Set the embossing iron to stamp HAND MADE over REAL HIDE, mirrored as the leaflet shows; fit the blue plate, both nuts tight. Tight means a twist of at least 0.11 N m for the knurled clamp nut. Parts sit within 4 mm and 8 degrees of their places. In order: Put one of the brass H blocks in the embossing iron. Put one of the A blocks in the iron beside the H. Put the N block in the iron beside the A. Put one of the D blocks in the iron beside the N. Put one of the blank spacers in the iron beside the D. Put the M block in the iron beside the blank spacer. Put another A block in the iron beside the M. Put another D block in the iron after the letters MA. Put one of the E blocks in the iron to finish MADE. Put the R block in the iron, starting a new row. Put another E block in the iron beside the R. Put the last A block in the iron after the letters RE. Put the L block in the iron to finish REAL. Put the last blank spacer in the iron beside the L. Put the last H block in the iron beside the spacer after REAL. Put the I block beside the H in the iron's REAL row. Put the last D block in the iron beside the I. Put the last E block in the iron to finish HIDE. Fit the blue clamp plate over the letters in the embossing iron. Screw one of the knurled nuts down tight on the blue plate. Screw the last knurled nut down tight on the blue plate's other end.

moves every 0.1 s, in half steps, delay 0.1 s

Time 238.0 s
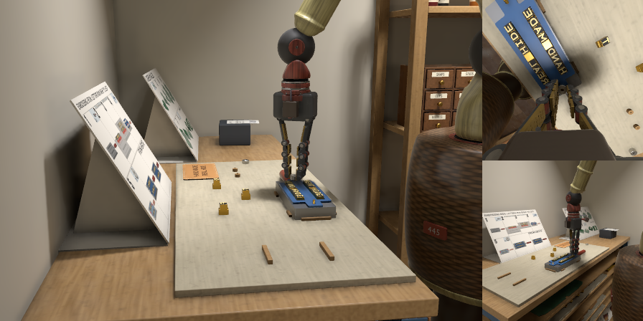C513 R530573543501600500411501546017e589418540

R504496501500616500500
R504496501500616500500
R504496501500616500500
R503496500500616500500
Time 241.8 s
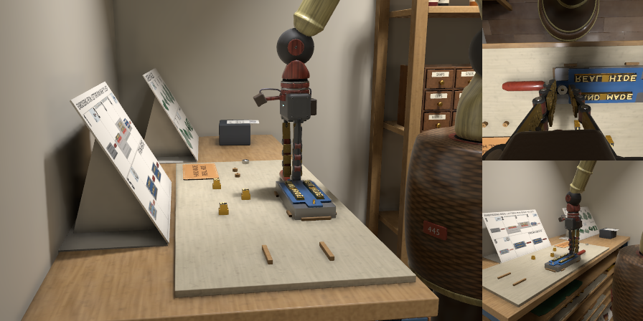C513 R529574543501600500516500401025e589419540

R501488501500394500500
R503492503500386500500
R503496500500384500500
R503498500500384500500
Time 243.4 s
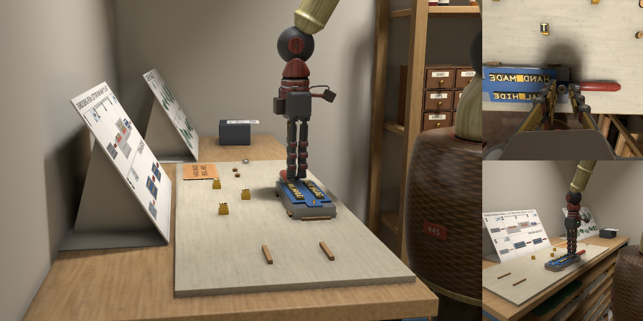C513 R529572543501600500471501596025e590418540

R503496500501386501500
R503498500500384500500
R501496499500384500500
R501498499500386500500
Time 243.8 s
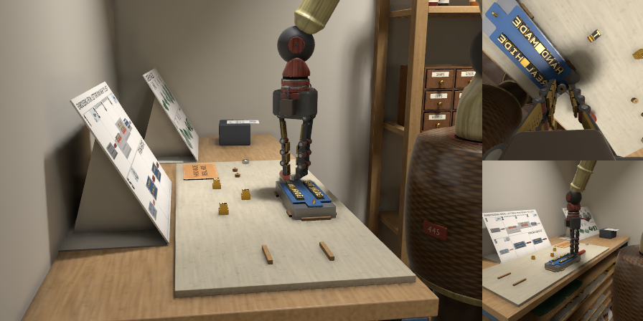C513 R529572543501600500409501542025e590418540

R503496500501386501500
R503496500501384501500
R504496498500384500500
R503498497500384500500
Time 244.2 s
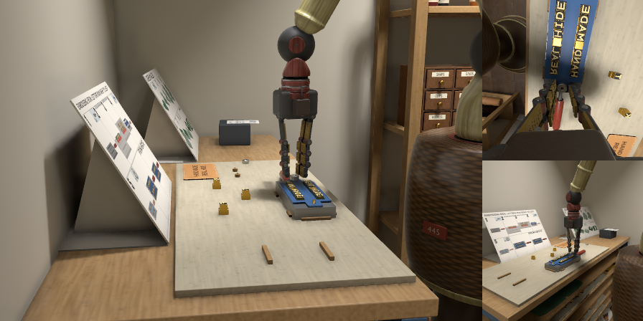C513 R529572543500600500408500461025e590418540

R501500499500386500500
R503500500500386500483
R503500500500414500500
R503500500500458500500
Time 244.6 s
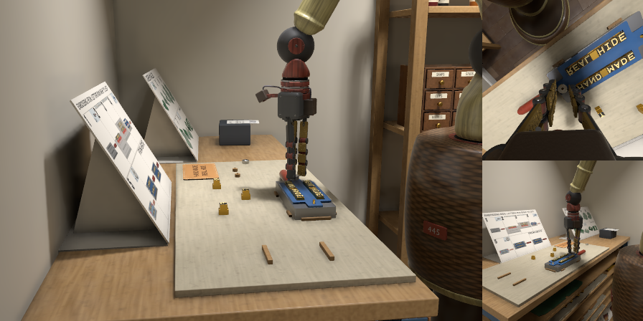C513 R529573543501600500466500406025e589418540

R503498500
hold
hold
hold
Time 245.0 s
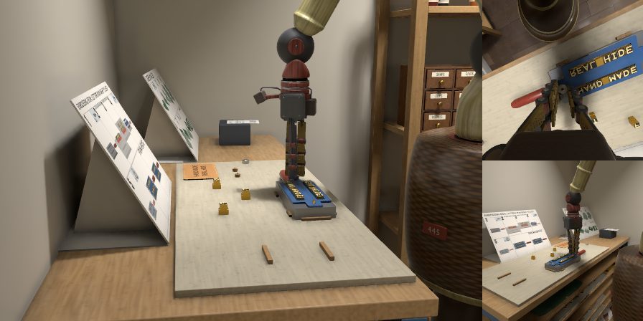C513 R529573543501600500475500403018e589418540

hold
hold
R503496500501530501500
R503496500500574500500
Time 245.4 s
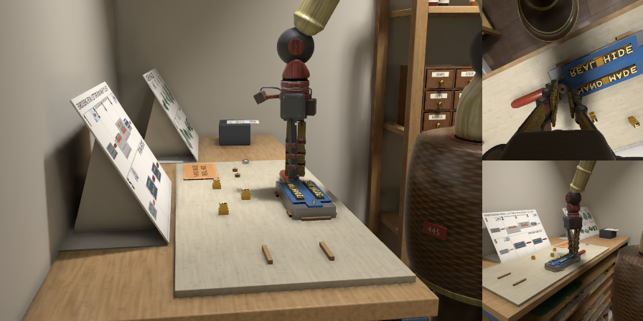C513 R529573543501600500473500404017e589418540

R503496500500604500500
R503496500500614500500
R503496500500616500500
R503496500500616500500
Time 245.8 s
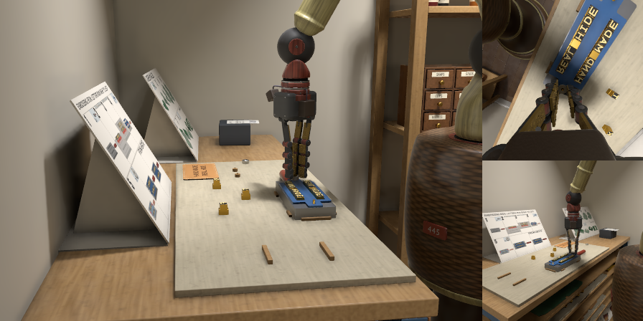C513 R529573543501600500415501447017e589418540

R501496499500614500500
R500496500500614500500
R500496500500616500500
R500496500500616500500
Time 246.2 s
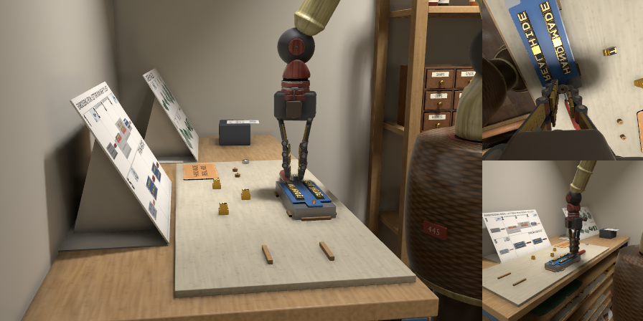C513 R530573543501600500404501528017e589418540

R500496500499616501500
R500496500500616503500
R497496500501616501500
R499496501500614500500
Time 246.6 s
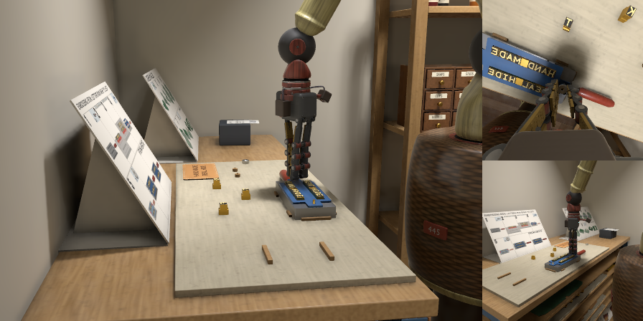C513 R530573543501600500457500590017e589418540

R499496501499614501500
R499496501500616503500
R499496501500616503500
R497496503500616503500
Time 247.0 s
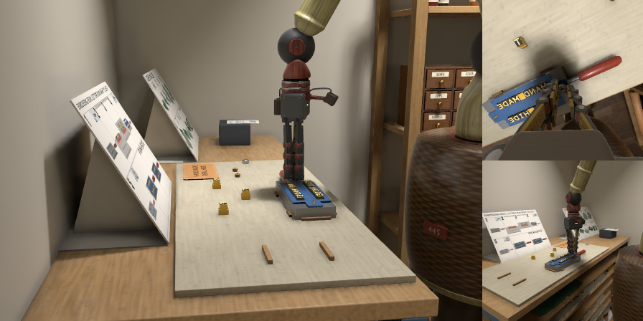C513 R530573543501600500538500593017e589418540

R497496503501614501500
R499496504501614501500
R499496504501616501500
R499496504501616501500
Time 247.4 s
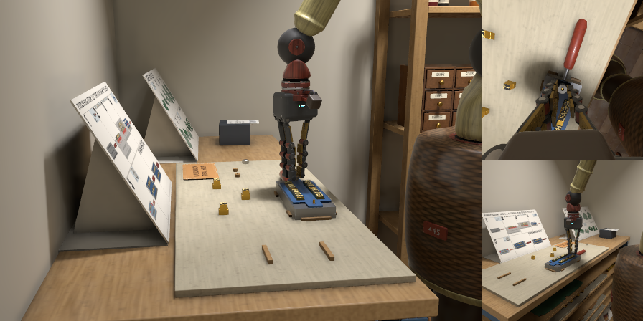C513 R530573542501600500594499534017e589418540

R500496503501616501500
R502496504501616501500
R502496504501614501500
R502496504501614501500
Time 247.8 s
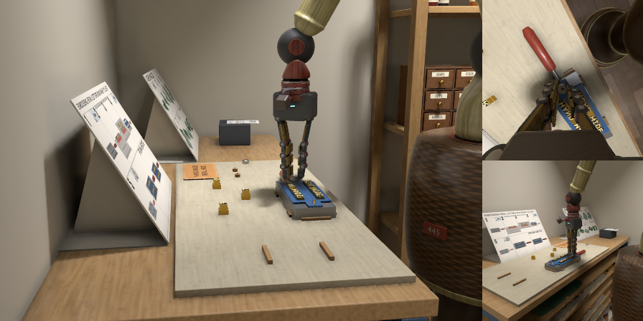C513 R529573542501600500588499452017e589418540

R502496504501616501500
R503496503501616501500
R503496503501586501500
R503496503500540500500
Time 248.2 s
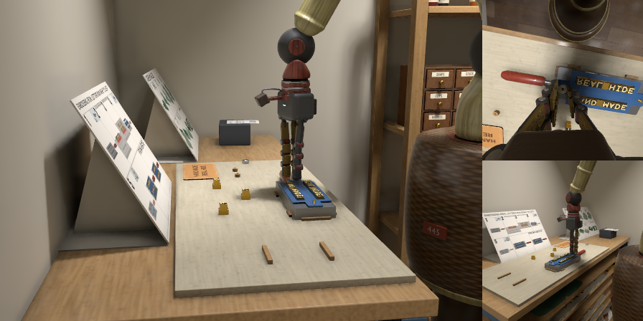C513 R529573543500600500525499403017e589418540

R503496503501510499500
hold
hold
R503496500500500500500
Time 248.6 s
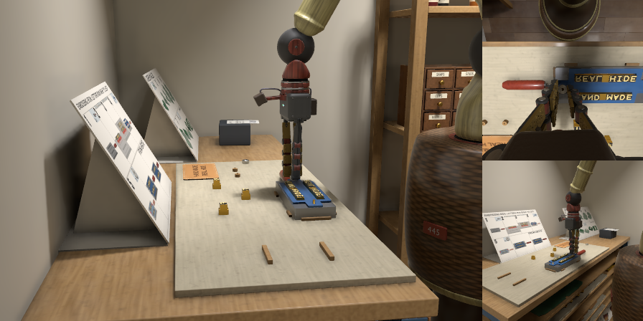C513 R529573543501600500516500401017e589418540

hold
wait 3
R503496500500500500514
R503496500500500500508
hold
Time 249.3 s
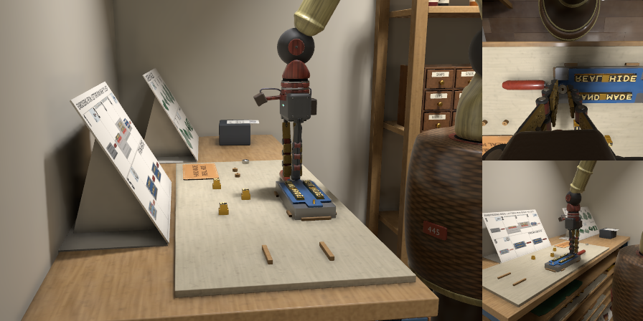C513 R529573543501600500515500401017e589418540

hold
hold
hold
R503496500501478501500
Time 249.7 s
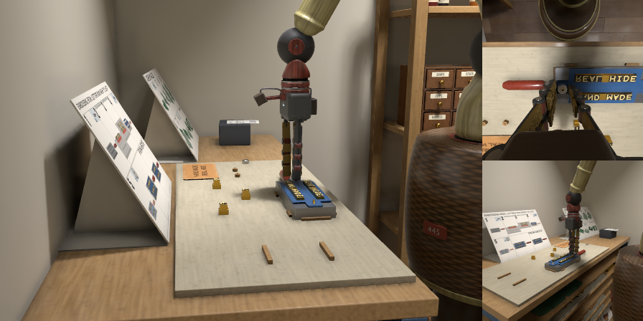C513 R529573543501600500516499401025e589418540

R504492501501434501500
R507492501500400500500
R507494501500386500500
R504496501500384500500
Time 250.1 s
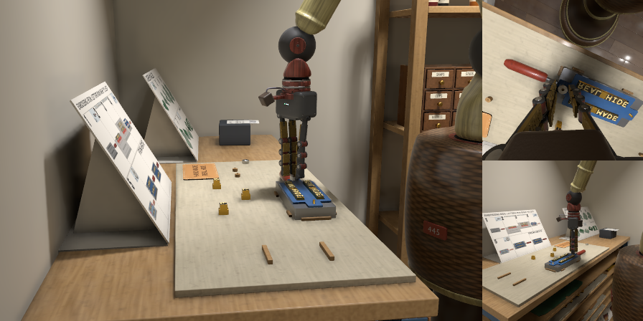C513 R530573543501600500562500422025e590418540

R501496501500384500500
R500496500500386500500
R503498500500386500500
R503496500501384501500
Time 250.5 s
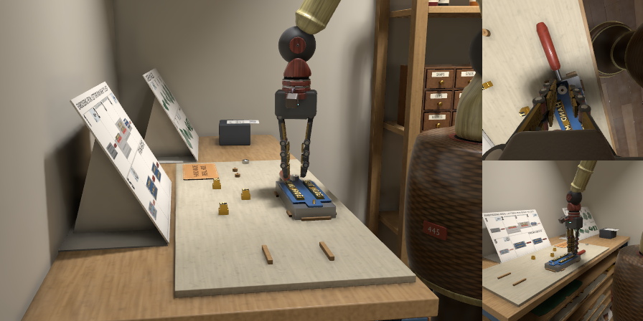C513 R530572543500600500600500494025e590418540

R503496500501384501500
R501496499501386499500
R503498500501386499500
R501498499500384500500
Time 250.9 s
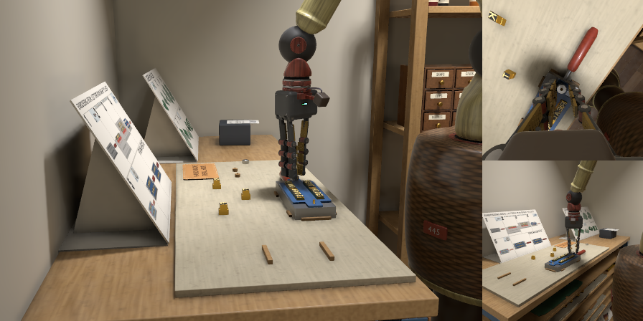C513 R530572543501600500571499570025e590418540

R503496500500384500500
R503496500500386500500
R503496500500386500500
R501498499500384500500
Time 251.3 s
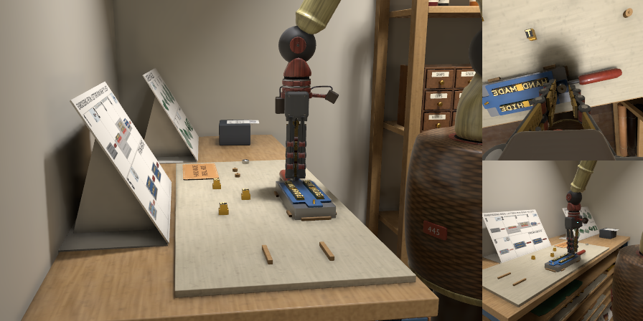C513 R530572543500600500496500600025e590418540

R500498500500384500500
R503498500501384501500
R503496500501386501500
R504496498501386499500
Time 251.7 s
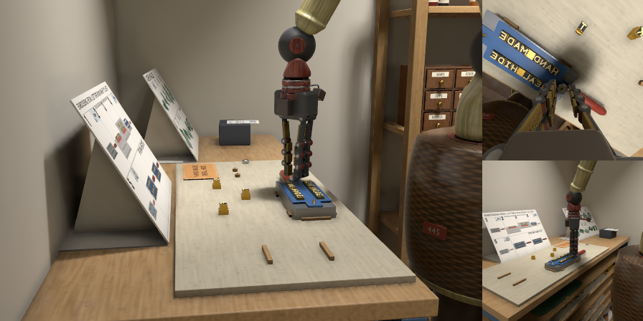C513 R530573543500600500423500563025e590418540

R501496499501386499500
R501498499500384500500
R503496500500384500500
R503496500500384500500
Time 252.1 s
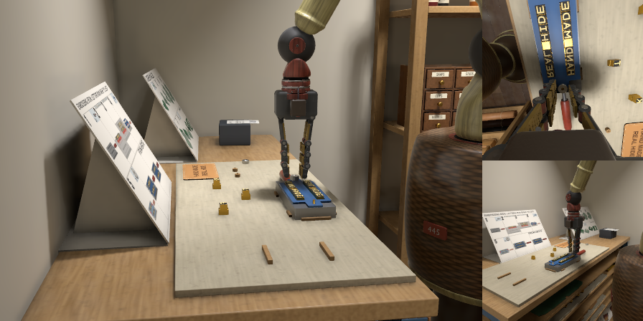C513 R530573543501600500401501485025e590418540

R503496500500386500500
R503498500500386500500
R503500500500384500500
R501502499500406500483
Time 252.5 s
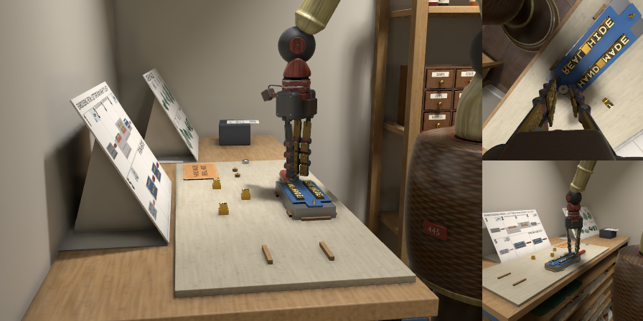C513 R530573543501600500445501417025e590418540

R501500499500450500500
hold
hold
hold
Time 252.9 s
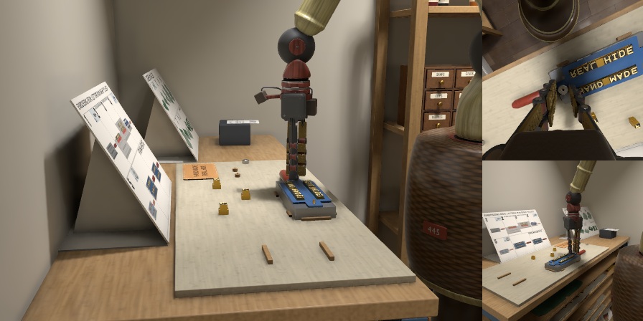C513 R530573543501600500475501403024e589418540

hold
hold
hold
hold
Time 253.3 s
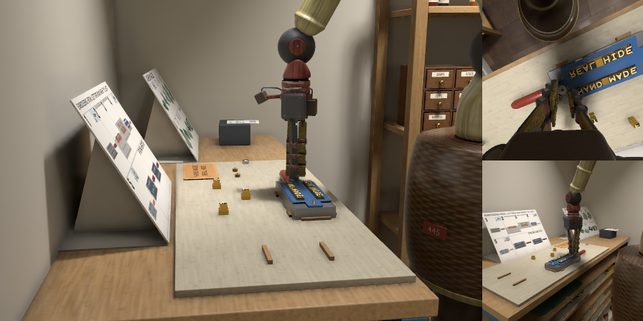C513 R530573543501600500475500403017e589418540

hold
R503496503500520500500
R503496503500564500500
R503496503500600500500
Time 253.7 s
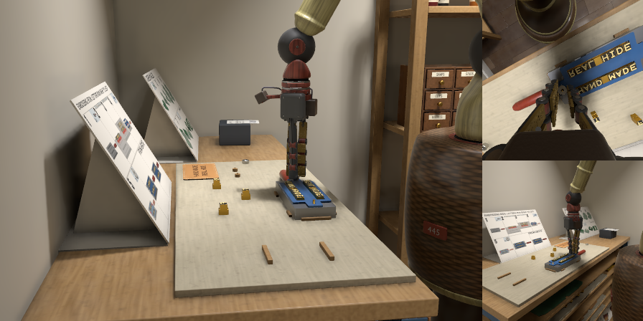C513 R530573543501600500465500407017e589418540

R503496503500614500500
R504496504501618501500
R504496504501618501500
R504496504500618500500
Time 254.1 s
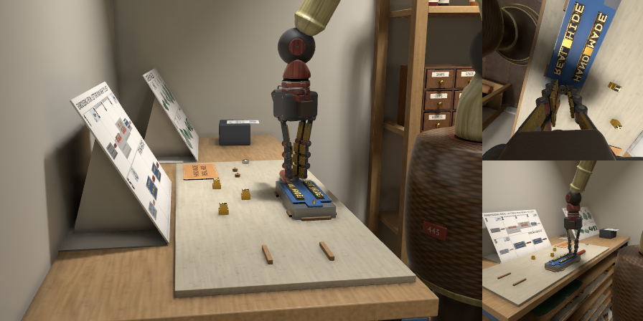C513 R529573543500600500408500462017e589418540

R504496504500616500500
R506496503500616500500
R506496503500618500500
R506496503500618500500
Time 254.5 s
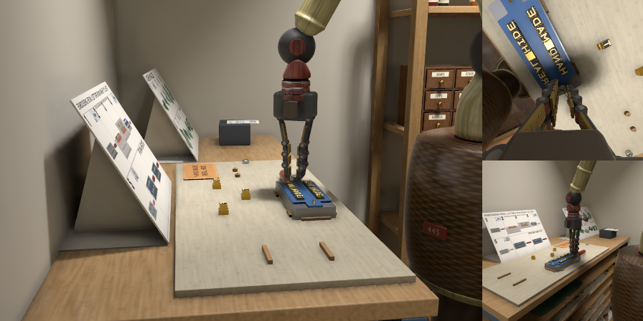C513 R529573543500600500410500543017e589418540

R506496503500616500500
R506496503500616500500
R506496503500618500500
R504496501500618500500
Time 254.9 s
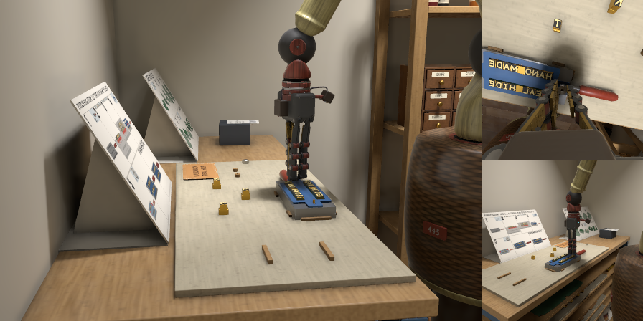C513 R529573543500600500471500596017e590418540

R504496501500616500500
R504496501500616500500
R504496501500618500500
R504496501499618501500
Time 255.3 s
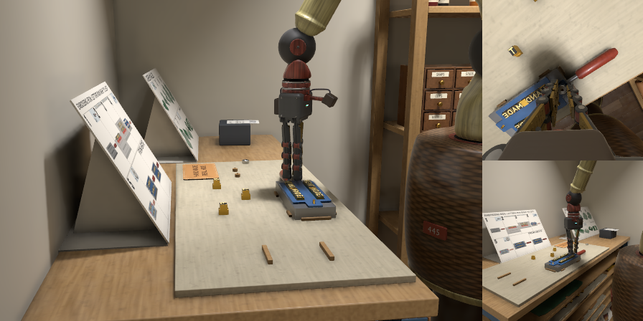C513 R530573543500600501552499585017e590418540

R504496501499616501500
R504496501499616501500
R504496501500618500500
R504496501500618500500
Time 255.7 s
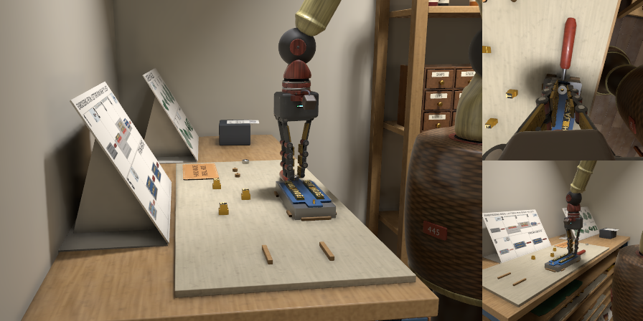C513 R530573543501600500598499518017e590418540

R504496501499616501500
R504496501500616500500
R504496501500618500500
R503496503500618500500
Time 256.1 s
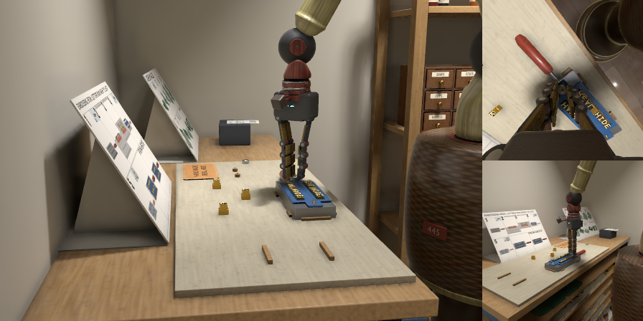C513 R530573543501600500580499439017e590418540

R503496503500616500500
R503496503500596500500
R503496503500552500500
hold
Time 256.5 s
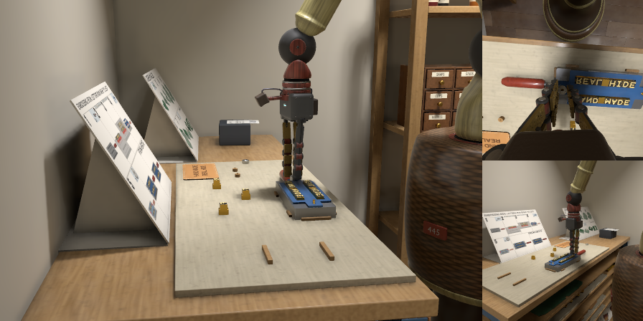C513 R530573543500600500519500402017e590418540

hold
R503498500
hold
hold
hold
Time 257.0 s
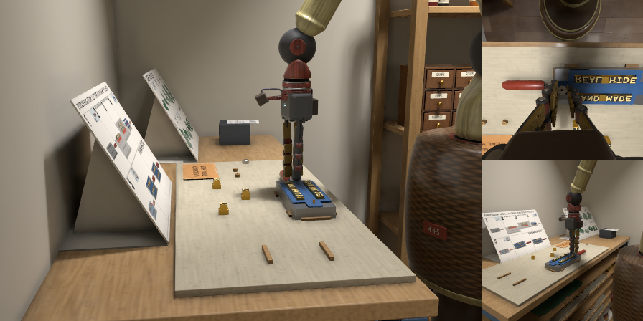C513 R530573543500600500517500401017e590418540

R501496501500500500515
R501496501500500500508
hold
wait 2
R503498500
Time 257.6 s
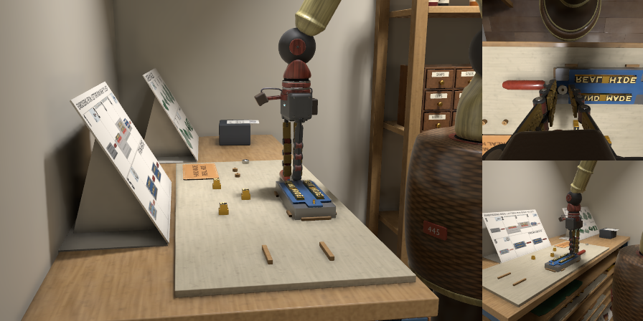C513 R530573543500600500517500401027e590418540

R503498500500498500500
R503494500501468499500
R504490501501424499500
R504492501500396500500
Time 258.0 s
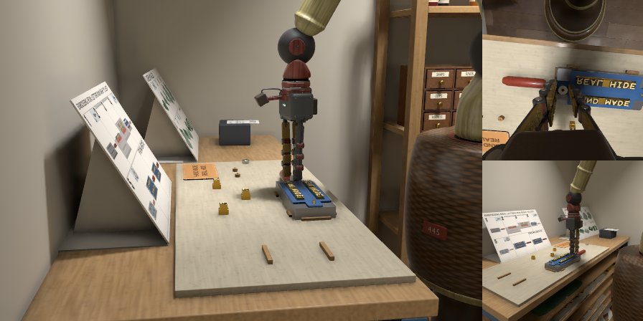C513 R530573543501600500533500405025e589418540

R504494501500386500500
R503496500500384500500
R501496499500384500500
R503498500500386500500
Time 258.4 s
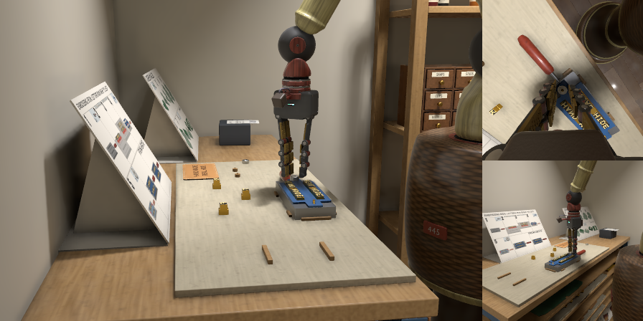C513 R530572543501600500591499460025e590418540

R503498500500386500500
R503498500500386500500
R503496500500384500500
R501496501500384500500
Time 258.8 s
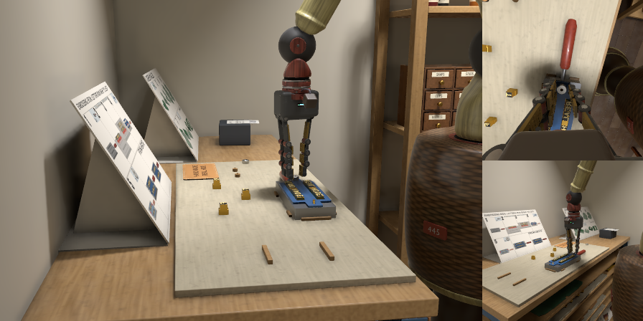C513 R530573543501600500591499540025e590418540

R500496500500386500500
R501498499501386499500
R503498500501386499500
R503496500500384500500
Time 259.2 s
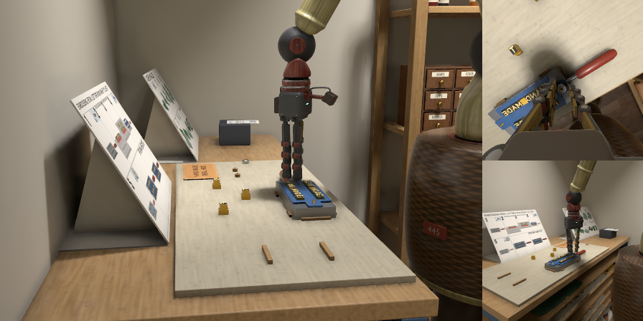C513 R530573543501600501531499595025e590418540

R503496500500384500500
R501496499500386500500
R501496499500386500500
R501496499500386500500
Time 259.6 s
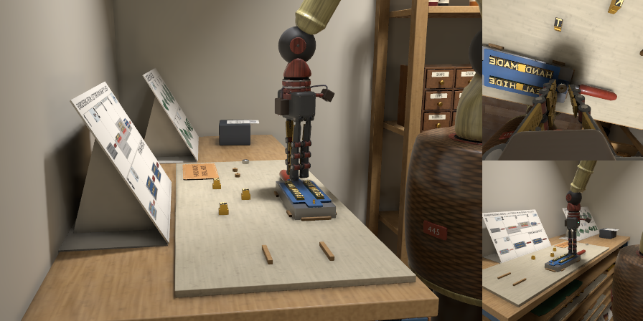C513 R530573543501600500451500587025e590418540

R503498500500384500500
R503498500501384499500
R503496500501386499500
R501496499500386500500
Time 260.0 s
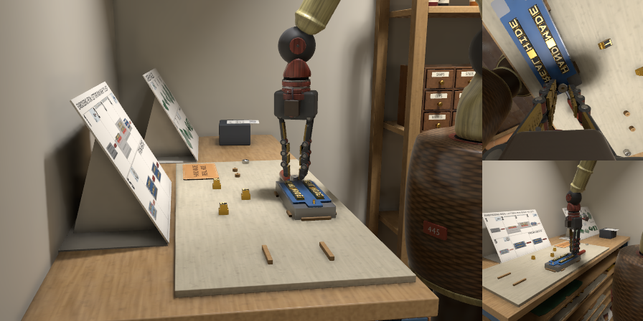C513 R530573543501600501402501521025e590418540

R501496499500386500500
R503496500500384500500
R503496500500384500500
R503500500499386499500
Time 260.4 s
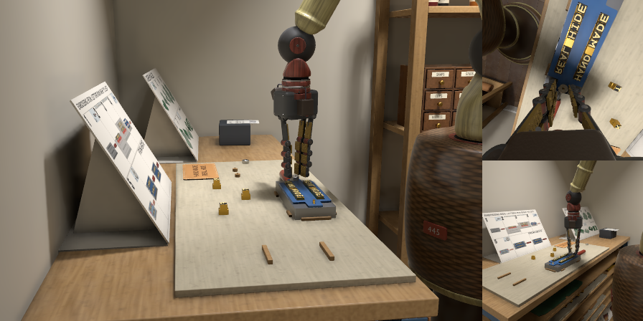C513 R530572543501600501419501442025e590418540

R503502500500388500483
R503502500500418500500
R503498500500462500500
hold
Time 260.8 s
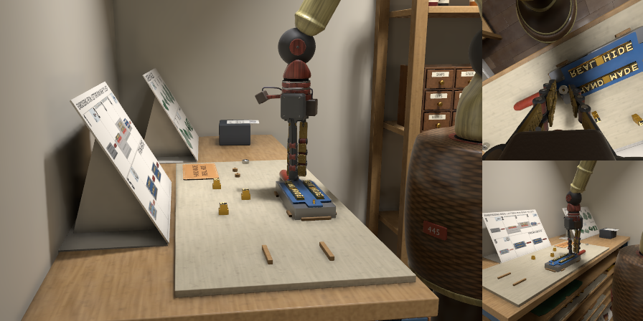C513 R530573543501600501473501404025e589418540

hold
hold
hold
hold
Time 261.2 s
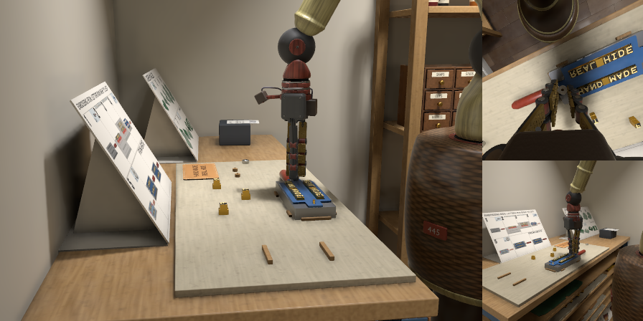C513 R530573543501600500474500403018e589418540

R504496501500502500500
R503496503500534500500
R503496503500580500500
R503496503500608500500
